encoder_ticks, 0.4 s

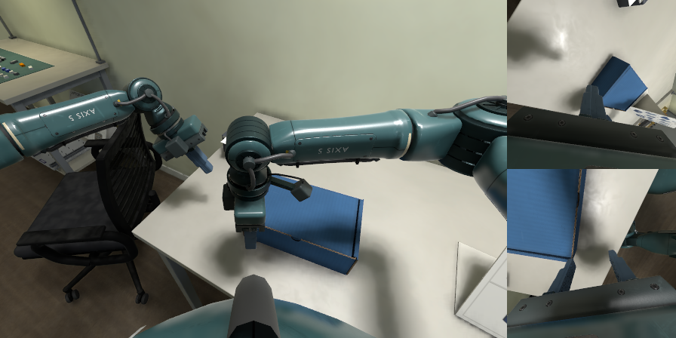R joints 86 16 -94 107 -95 87 0, 364 6 128, 0 0 -100, -100 -2 0, 62. L joints 81 38 -86 81 -71 71 -141, 524 114 141, -7 -50 -86, 6 -86 50, 0. Torso joints 382. Base. Head 0 44. Camera 111 0 534, 72 0 -70, 0 -100 0
3029,2225,980,3265,969,3034,2053,62,2966,2484,1070,2966,1244,2851,449,0,382,0,0,2048,2048,2549

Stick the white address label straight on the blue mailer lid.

3029,2225,980,3265,969,3034,2053,62,2931,2469,1097,2868,1350,2841,656,24,382,0,0,2048,2048,2549
